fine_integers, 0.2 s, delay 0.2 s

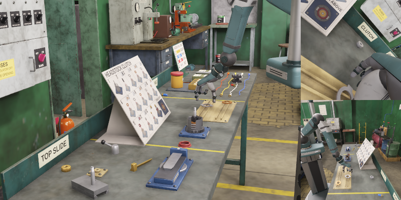R 430 367 50, 7 -7 -100, 63 78 -1, 49, tips 15 3 125, 15 90 125, 7 43 74. Base. Camera -1414 890 543, 96 -13 -25, -14 -99 -2
42997,36657,4993,10123,28772,-589,4855,1516,309,12456,1516,9021,12532,653,4308,7392,0,0,0

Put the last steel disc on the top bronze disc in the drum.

45339,35575,2116,10130,28508,-710,4881,1512,322,12458,1522,9119,12528,654,4342,7355,-5,0,-3
